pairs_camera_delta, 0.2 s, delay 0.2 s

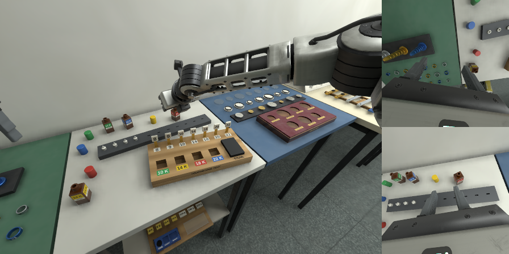R -71 -75 556, -37 16 92, 85 -33 40, 40. L -452 21 351, 0 78 63, 100 -2 3, 85. Base. Camera 1239, 0 -78 -63

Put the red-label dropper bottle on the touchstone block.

R: position x=+5 y=-37 z=+67 rotation rx=+0.3 ry=-9.4 rz=-7.0 | L: position x=+0 y=+0 z=+0 | base forward=+0 left=+0 turn_left=+0.0
